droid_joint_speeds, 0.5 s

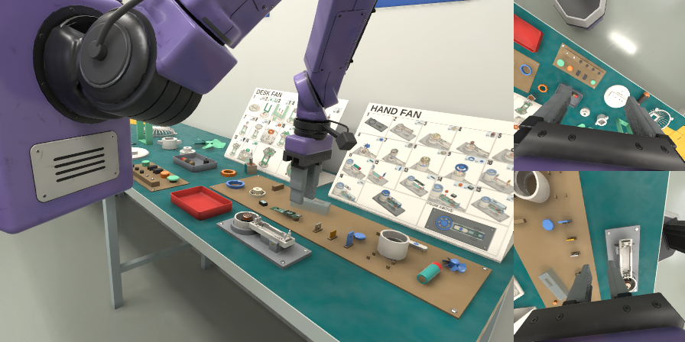R joints 162 39 -4 125 112 52 121, 401 -340 101, 0 1 -100, -94 33 0, 30. L joints 151 40 39 89 -13 -109 63, 510 279 329, 0 0 -100, 0 100 0, 94. Torso joints 697. Base. Camera -196 -498 342, 87 38 -31, 42 -90 6

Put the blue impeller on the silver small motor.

[-0.07, 0.30, -0.27, -0.56, 0.00, 0.16, -0.79, 0.69, 0.00, 0.00, 0.00, 0.00, 0.00, 0.00, 0.00, 0.00, 0.000, 0.000, 0.000, 0.000]
